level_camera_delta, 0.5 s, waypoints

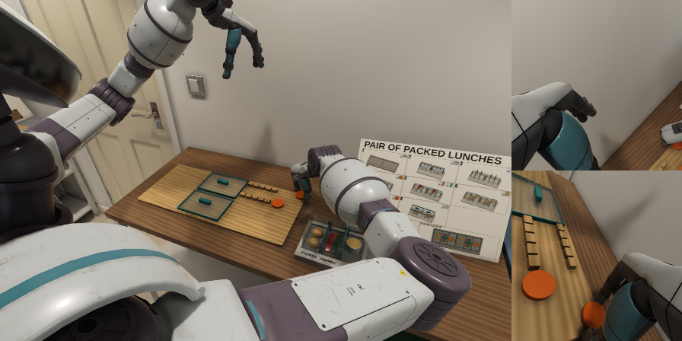R 136 689 836, 6 100 5, -34 -2 94, 24, tips 21 27 153, 22 89 155, 9 54 88. L -50 229 889, 0 100 0, -66 0 -75, 119, tips 22 14 152, 30 -130 154, 6 -130 154. Base. Camera 716, -3 57 82, 100 6 0

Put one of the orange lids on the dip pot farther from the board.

R502466497500500500485t501507499i501494499m500500493 L500500500 B500500500
